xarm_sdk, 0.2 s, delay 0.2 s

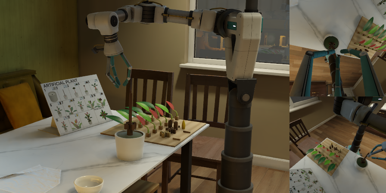R 530 -98 340, -19 -17 -97, -68 -68 26, 22, tips 0 -17 198, 14 8 198, -16 9 198. Base. Camera 656 1736 698, -13 -97 -22, -99 13 1
arm.set_servo_cartesian([529.6, -98.4, 340.2, 165.0, 0.7, -45.2])
arm.set_gripper_position(105)
arm.move_thumb(0.0, -17.1, 198.3)
arm.move_index(14.3, 8.4, 198.5)
arm.move_middle(-15.5, 9.1, 198.3)
base.move(0.0, 0.0, 0.0)

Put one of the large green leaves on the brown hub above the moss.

arm.set_servo_cartesian([519.5, -177.3, 307.0, 166.0, 6.0, -28.1])
arm.set_gripper_position(68)
arm.move_thumb(0.0, -11.7, 198.1)
arm.move_index(7.6, 5.2, 197.2)
arm.move_middle(-9.0, 5.7, 197.1)
base.move(0.0, 0.1, 0.0)
